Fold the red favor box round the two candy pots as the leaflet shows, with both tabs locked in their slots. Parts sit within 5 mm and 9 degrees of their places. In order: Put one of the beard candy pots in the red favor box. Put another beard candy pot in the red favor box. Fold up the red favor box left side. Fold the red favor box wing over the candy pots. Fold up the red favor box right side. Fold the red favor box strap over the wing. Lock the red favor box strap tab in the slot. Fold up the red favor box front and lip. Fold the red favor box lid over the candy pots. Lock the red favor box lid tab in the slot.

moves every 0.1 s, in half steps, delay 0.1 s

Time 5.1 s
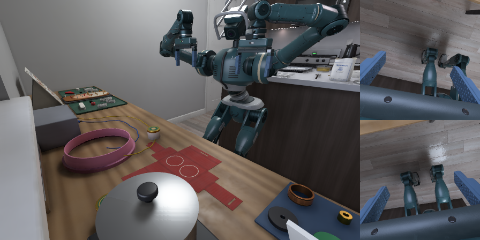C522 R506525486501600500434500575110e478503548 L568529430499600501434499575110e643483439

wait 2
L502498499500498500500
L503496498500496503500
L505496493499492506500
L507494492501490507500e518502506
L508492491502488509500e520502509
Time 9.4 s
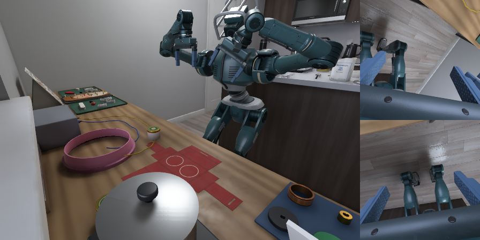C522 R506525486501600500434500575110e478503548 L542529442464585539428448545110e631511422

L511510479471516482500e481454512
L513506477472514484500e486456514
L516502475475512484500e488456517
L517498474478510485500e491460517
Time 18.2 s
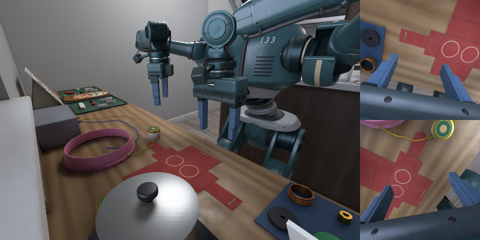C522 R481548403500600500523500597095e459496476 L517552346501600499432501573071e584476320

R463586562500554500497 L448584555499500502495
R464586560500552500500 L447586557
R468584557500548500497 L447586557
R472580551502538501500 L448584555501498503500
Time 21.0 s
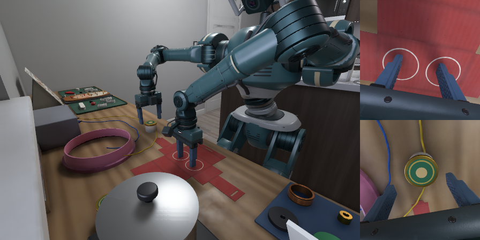C522 R463581439500600500577500563085e470511513 L502593378499600501440499580058e551498337

hold
hold
L500500500
L500500500500500500504
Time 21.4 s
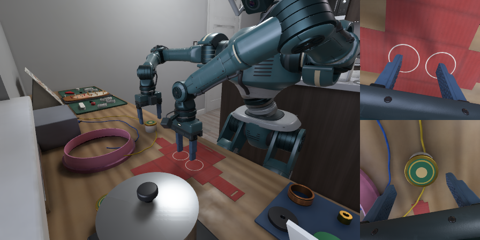C522 R463581439500600500577500563085e470511513 L501587378500600500440500580058e551494337

L499506502
L498512503502498501515
L498514503
L497514501500498500516
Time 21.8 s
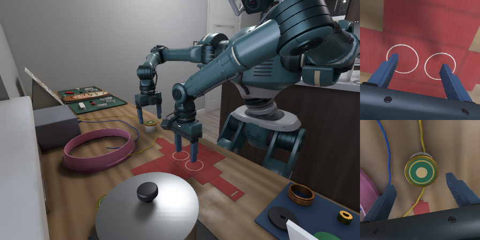C522 R463581439500600500577500563085e470511513 L501589378500600500439500579074e551495337

L496514502501498498500e493506508
L496514502503498499525
L498512503502498501500
L499514502
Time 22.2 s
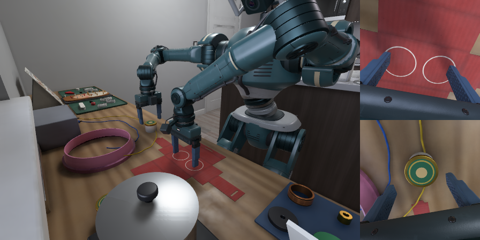C522 R463581439500600500577500563085e470511513 L500592379500600501438499578100e550497338

L499518502
L499520502
L500514500
hold
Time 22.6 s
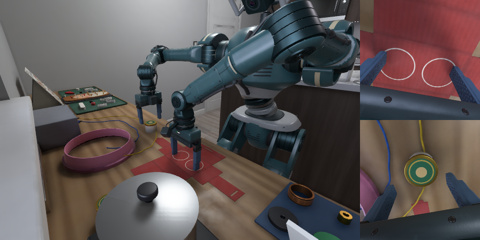C522 R463580439500600500577500563085e470511513 L500594379499600502438498578107e549499338

L502512504499504497500
L503512507498508499500
L506512509500512500500
L507512511499514497500
L507514511499514497500
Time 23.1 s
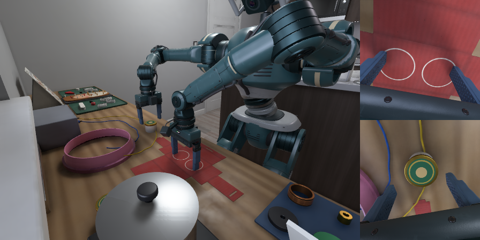C522 R463581439500600500577500563085e470511513 L500594380499600502441498581108e549499338

L508514510501514498500
hold
L507508504
L505480503499502497500
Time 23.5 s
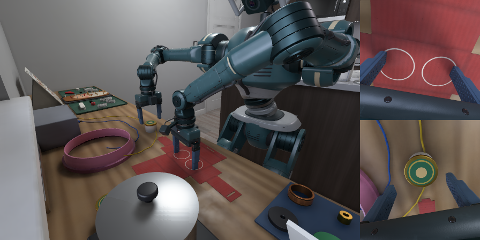C522 R463581439500600500577500563085e470511513 L500594381499600502447498585108e549499338

L504452500499500497500
L499456497
hold
L500500500500500500500
